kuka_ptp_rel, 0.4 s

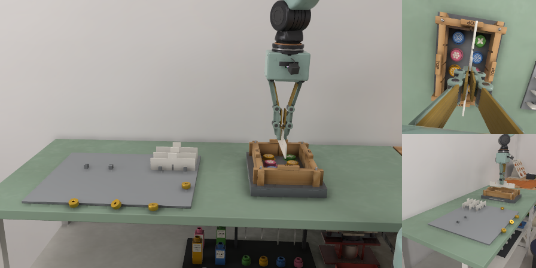R joints 20 18 125 2 37 31, 560 -186 148, 1 1 -100, 79 61 2, 3. Torso joints 22. Base. Camera -93 950 530, 62 -73 -29, -76 -65 0

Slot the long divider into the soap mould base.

PTP_REL {A1 0.71, A2 0.55, A3 1.09, A4 0.00, A5 -1.65, A6 -0.71}
GRIP(0.0)
